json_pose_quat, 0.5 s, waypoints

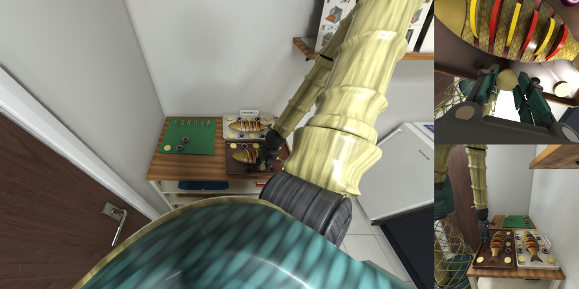R 282 -533 63, 1 0 -100, -65 -76 -1, 40. Base. Head -40 50. Camera 108 -52 789, 49 -41 -77, -65 -76 0
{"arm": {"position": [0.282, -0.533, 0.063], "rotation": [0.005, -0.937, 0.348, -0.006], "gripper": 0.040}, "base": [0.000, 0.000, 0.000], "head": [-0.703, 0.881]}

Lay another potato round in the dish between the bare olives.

{"arm": {"position": [0.281, -0.534, 0.053], "rotation": [0.000, -0.937, 0.348, -0.004], "gripper": 0.039}, "base": [0.000, 0.000, -0.001]}
